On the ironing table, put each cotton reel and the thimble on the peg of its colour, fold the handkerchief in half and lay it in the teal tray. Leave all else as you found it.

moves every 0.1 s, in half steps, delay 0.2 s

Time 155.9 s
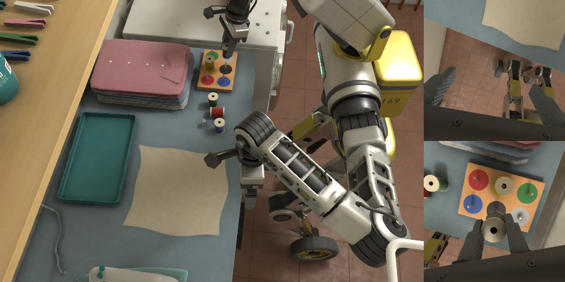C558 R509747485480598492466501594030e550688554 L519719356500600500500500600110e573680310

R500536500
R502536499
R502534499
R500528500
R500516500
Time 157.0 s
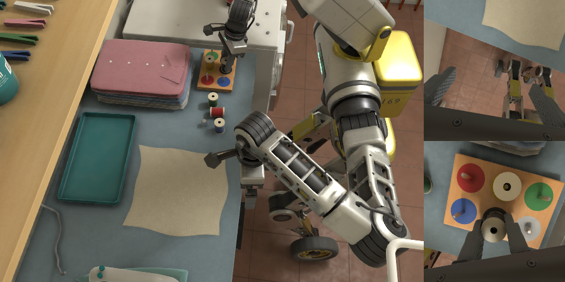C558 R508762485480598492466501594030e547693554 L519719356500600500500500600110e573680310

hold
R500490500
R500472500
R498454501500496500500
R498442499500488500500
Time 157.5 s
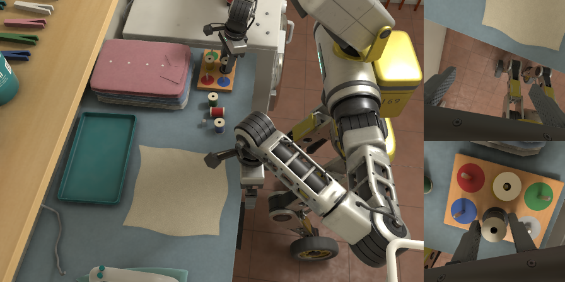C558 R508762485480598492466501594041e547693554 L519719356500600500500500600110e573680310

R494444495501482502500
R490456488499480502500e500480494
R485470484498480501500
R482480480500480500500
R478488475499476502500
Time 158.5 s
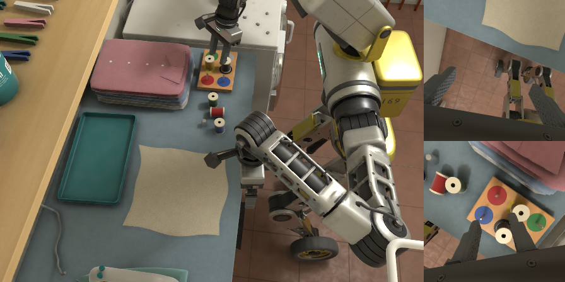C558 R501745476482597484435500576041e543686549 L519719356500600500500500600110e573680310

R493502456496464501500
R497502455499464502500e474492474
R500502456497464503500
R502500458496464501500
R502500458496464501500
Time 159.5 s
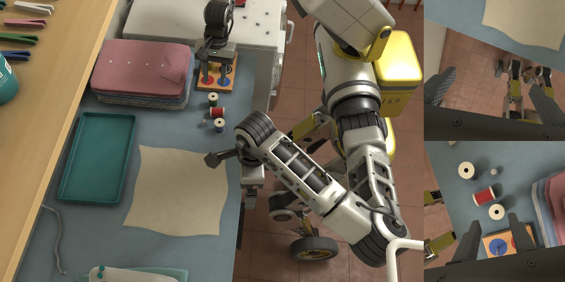C558 R500746452495596471402501519041e528687535 L519719356500600500500500600110e573680310

R506502450496464499500
R506500448496464501500
R506500450498468501500
R507500452498472499500e478500454
R505500459498478499500
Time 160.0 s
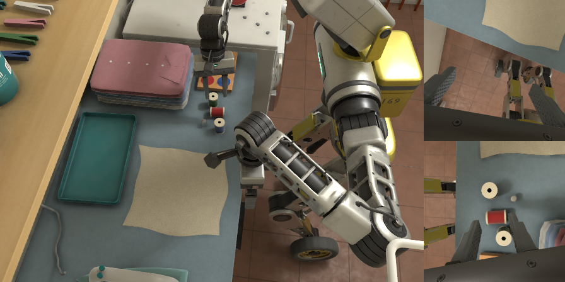C558 R501746439505595468401500485041e521689525 L519719356500600500500500600110e573680310

R501500468498484501500
R501500481498490501500
R502500491
hold
hold
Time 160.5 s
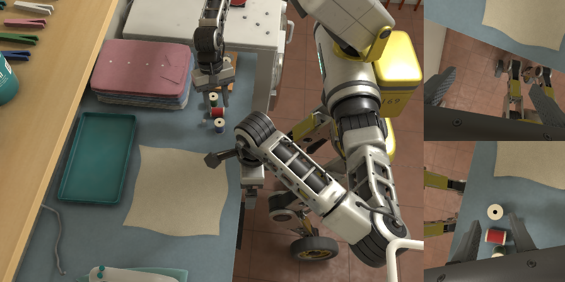C558 R502746429512594468406501466041e516690516 L519719356500600500500500600110e573680310

hold
R499514498500500500511
R503532495
R504550493
R505560490
R505562488
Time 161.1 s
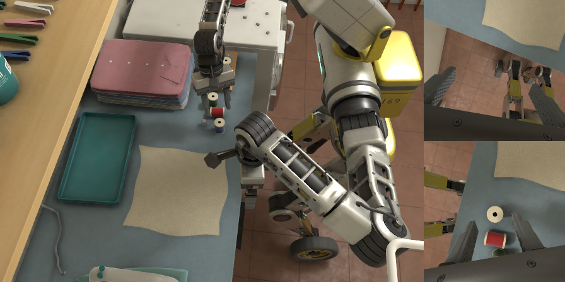C558 R502750428512594468406501466052e516692515 L519719356500600500500500600110e573680310

R504556491
R502544493
R503530495
R501514498
hold
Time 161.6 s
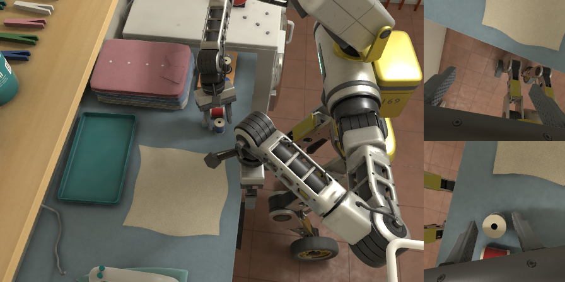C558 R504765426512594468406501466052e514699512 L519719356500600500500500600110e573680310

hold
hold
hold
R500500500500500500472
hold
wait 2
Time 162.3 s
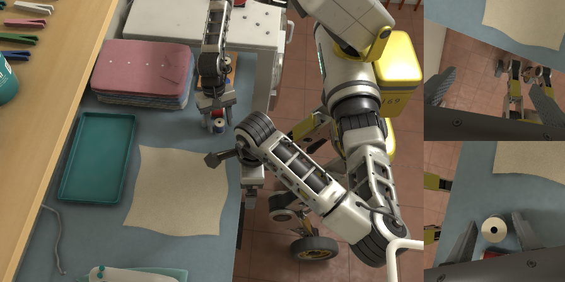C558 R504766425512594468406501466045e514700512 L519719356500600500500500600110e573680310

R500490500
R498472501500502500492
R498452501500506500500
R501432504500512500500
R504428513502518499500e514450519
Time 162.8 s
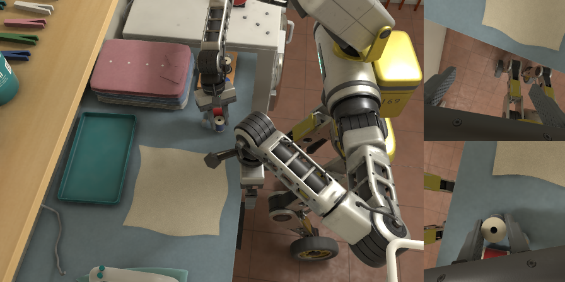C558 R504762426512594468406500467031e514699512 L519719356500600500500500600110e573680310

R508438527502520499500
R508454548500524500500
R508468571500528500500
R507480588500532500500
R507488596500536500500
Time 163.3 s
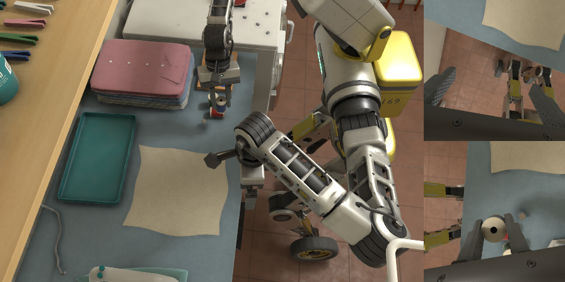C558 R505747434505594467401500485031e518688520 L519720356500600500500500600110e573680310

R506490598501536498500
R506490600501534498500e573498581
R505492596502530499500e576504574
R506492586502526499500
R505494567502518499500
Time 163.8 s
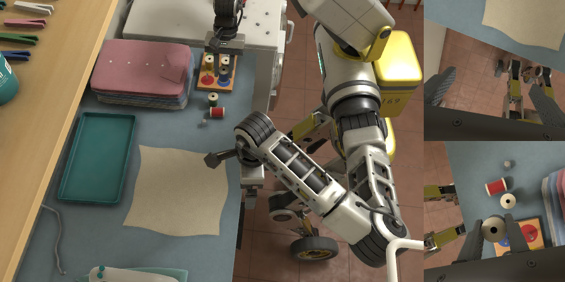C558 R507743460495594466402501518031e535687543 L519719356500600500500500600110e573680310

R501496548500510500500
R500498527500506500500
R501498512
hold
hold
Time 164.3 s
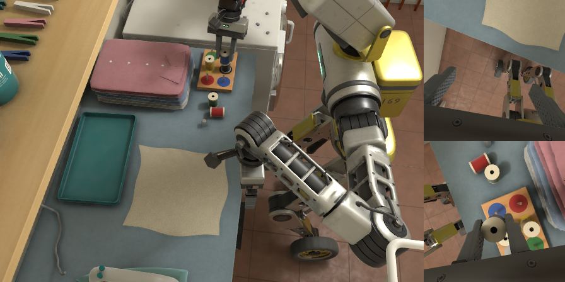C558 R508742474491594468405501530031e549691554 L519719356500600500500500600110e573680310

hold
R497516490
R496530485
R495542483
R496546485
R498544492
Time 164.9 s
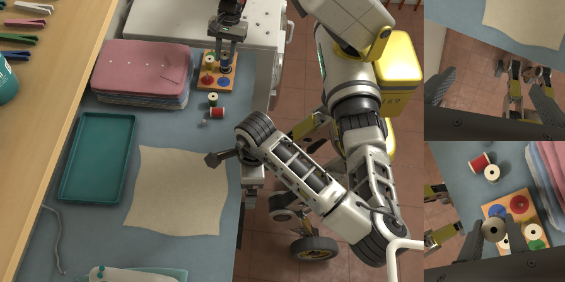C558 R507745472491594468405501530031e547691553 L519719356500600500500500600110e573680310

R499538498
R502536499e495508497
R502538499e495506497
R500534500
R500528500
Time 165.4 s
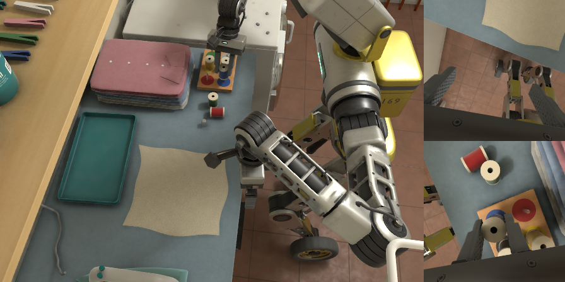C558 R507756470491594468405501530031e544695552 L519719356500600500500500600110e573680310

R500516500
hold
hold
R500502500500500500510
hold
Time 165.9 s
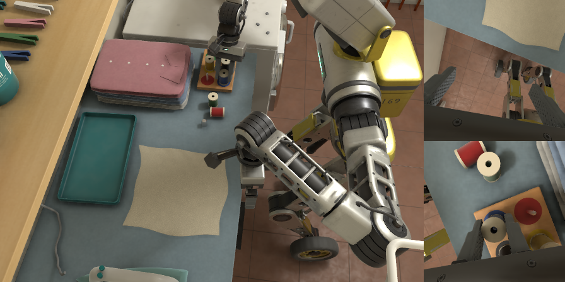C558 R507762470490594468405501530031e543696551 L519719356500600500500500600110e573680310

hold
hold
R500496500
R498484501
R498468501
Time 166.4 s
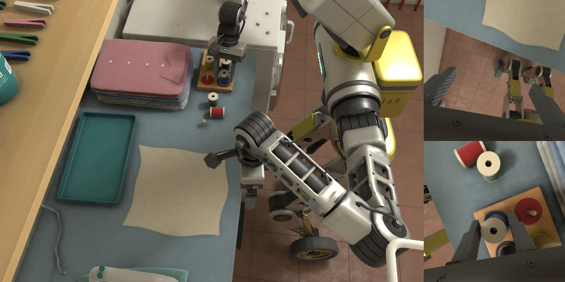C558 R507762470491594468405501530041e543697551 L519719356500600500500500600110e573680310

R500452500502496499500
R499446498502492499500
R495458491504490499500
R493472483504486499500
R488484474506482498500
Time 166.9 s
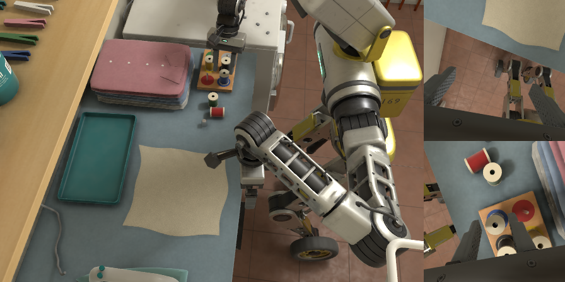C558 R507752470492595468404500527041e544693551 L519719356500600500500500600110e573680310

R484490467506480498500
R481492462508476500500
R479492458508472500500e454480449
R479492458506474500500
R481492462506478500500
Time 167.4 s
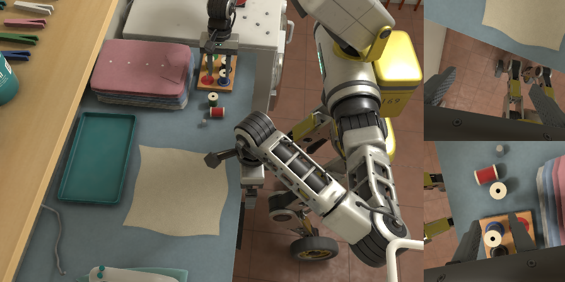C558 R503748462498596474400500508041e534689543 L519719356500600500500500600110e573680310

R485494469504484501500
R489496476502490499500
R494498487
R497500497500498500500
hold
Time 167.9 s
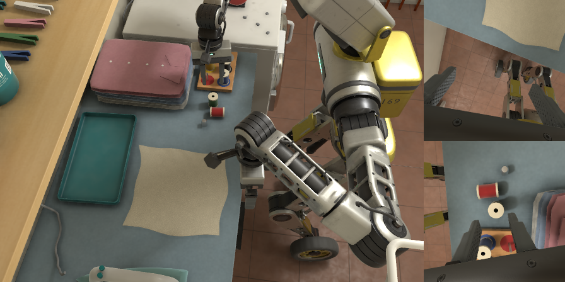C558 R498746453503597478400501492041e526687532 L519719356500600500500500600110e573680310

R500500500
R500502500500500500511
R499514498
R499532496
R501550496
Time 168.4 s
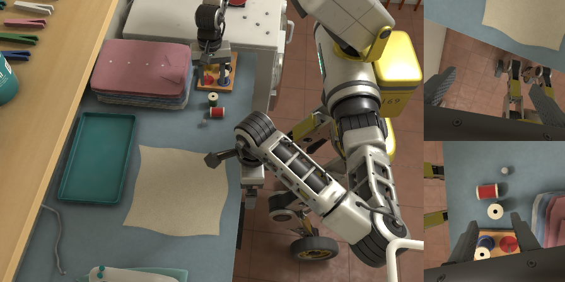C558 R498747453503597478400501491052e525687531 L519719356500600500500500600110e573680310

R503560495
R502562493
R500558492
R500546494e491514490
R501530498
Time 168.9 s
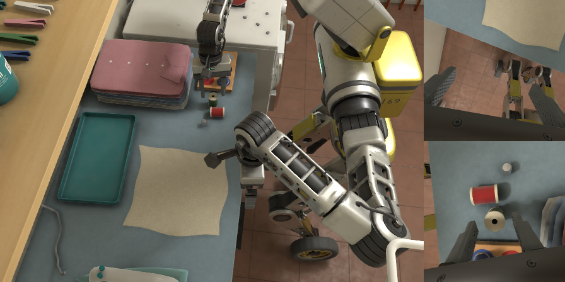C558 R498761451503597478400501491052e523693530 L519719356500600500500500600110e573680310

R500514500
R500506500
hold
hold
R500498500500500500472
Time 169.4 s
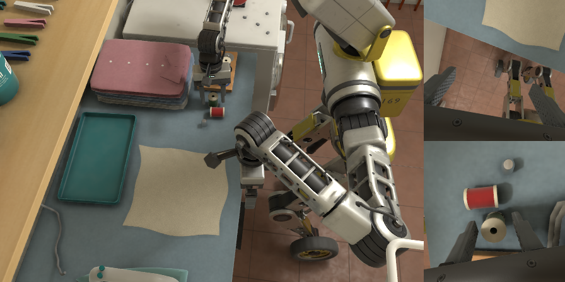C558 R498767451503597478400501491052e521695528 L519720356500600500500500600110e573680310

hold
hold
hold
R500498500
R500484500501502502494
R498464501
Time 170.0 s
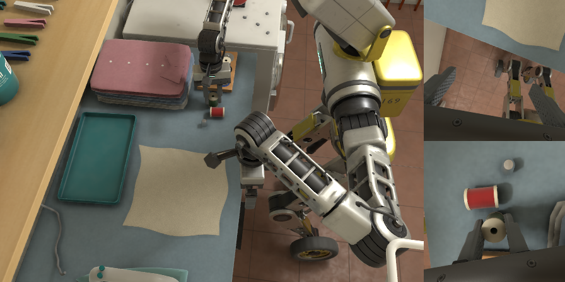C558 R498767451503597478400501491029e521695528 L519719356500600500500500600110e573680310

R498444507500508500500
R497432518499516498500
R494434537500522500500
R493444556500526500500
R495456574500530500500
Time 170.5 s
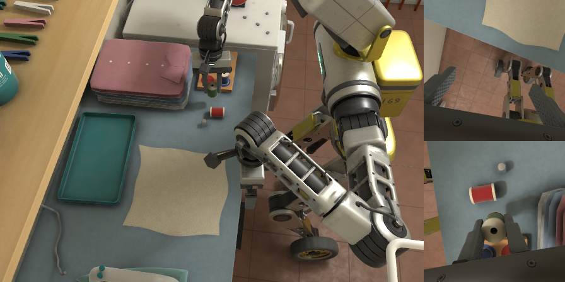C558 R498754453500597478400500500029e524690531 L519719356500600500500500600110e573680310

R494464587502532499500e559488560
R498474592501534498500e563496559
R500484594501534498500e564506556
R503492597502534499500
R506494598500532500500
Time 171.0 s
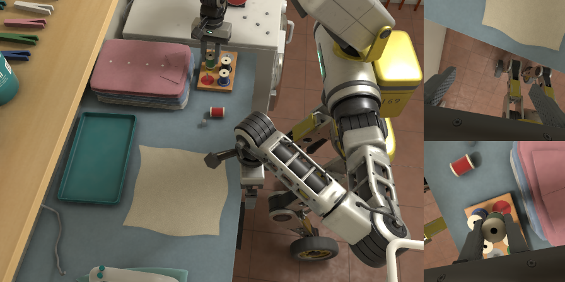C558 R497743475494598479404501529029e538687546 L519719356500600500500500600110e573680310

R505494588500526500500
R505496574502520499500
R503498553502514499500
R502498535500508500500
R501498518
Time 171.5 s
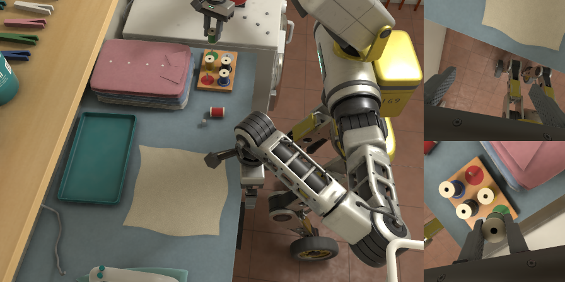C558 R498742498489598481414501552029e555692558 L519719356500600500500500600110e573680310

hold
hold
hold
R498516494
R495532489
R495544489
